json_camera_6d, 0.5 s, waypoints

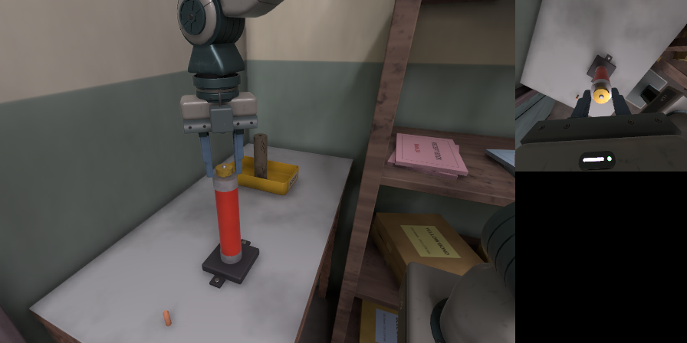R -58 -7 455, 1 88 47, 98 -11 18, 38. Camera 424, -1 -89 -46
{"arm": {"position": [-0.058, -0.007, 0.455], "rotation": [-0.208, -0.455, 0.866, 0.978, -0.108, 0.178], "gripper": 0.038}}

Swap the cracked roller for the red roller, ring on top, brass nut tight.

{"arm": {"position": [-0.058, -0.007, 0.455], "rotation": [-0.992, -0.043, 0.116, 0.123, -0.465, 0.876], "gripper": 0.038}}
